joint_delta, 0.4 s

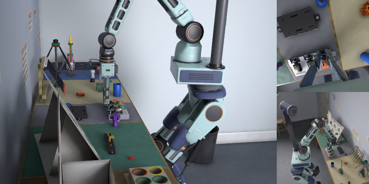R joints -18 37 3 118 -4 25 14, 425 143 785, 0 0 -100, 16 -99 0, 19. Torso joints 324. Base. Camera 346 1745 1322, -4 -95 -30, -100 3 4

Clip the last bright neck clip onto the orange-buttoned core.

R500497500503500498500515 T499 B500500500
